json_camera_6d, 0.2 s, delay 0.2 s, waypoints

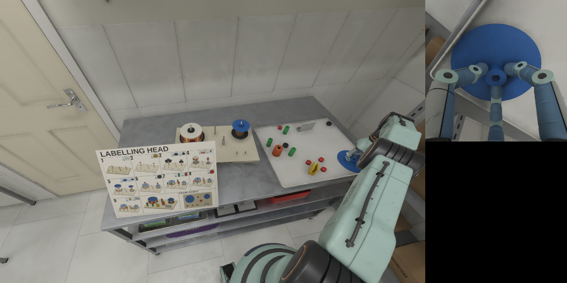R 722 92 845, 1 65 76, -44 -68 58, 29, tips 0 -22 147, 19 11 147, -20 12 147. Base. Head -12 50. Camera 1564, 0 -65 -76
{"arm": {"position": [0.722, 0.092, 0.845], "rotation": [-0.896, 0.340, -0.284, -0.443, -0.680, 0.584], "gripper": 0.029, "thumb": [0.000, -0.022, 0.147], "index": [0.019, 0.011, 0.147], "middle": [-0.020, 0.012, 0.147]}, "base": [0.000, 0.000, 0.000], "head": [-0.212, 0.865]}

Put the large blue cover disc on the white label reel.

{"arm": {"position": [0.722, 0.093, 0.845], "rotation": [-0.896, 0.341, -0.284, -0.443, -0.679, 0.585], "gripper": 0.012, "thumb": [0.000, -0.013, 0.143], "index": [0.008, 0.005, 0.142], "middle": [-0.010, 0.006, 0.142]}, "base": [0.000, 0.000, 0.000], "head": [-0.215, 0.864]}
